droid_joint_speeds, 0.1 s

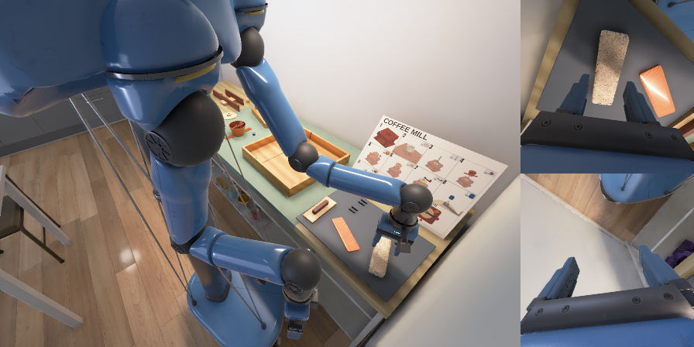R joints 20 -23 136 0 -114 -20, 269 -283 101, 0 0 -100, 0 100 0, 94. L joints -30 31 68 0 -99 98, 546 -50 77, 0 0 -100, -93 37 0, 54. Torso joints 736. Base. Camera 241 -495 753, -14 73 -67, 99 15 -4

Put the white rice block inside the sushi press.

[0.01, 0.00, 0.00, 0.00, 0.00, 0.00, 0.00, -0.01, 0.00, -0.30, 0.00, 0.29, 0.01, 0.42, 0.000, 0.000, 0.000, 0.00]
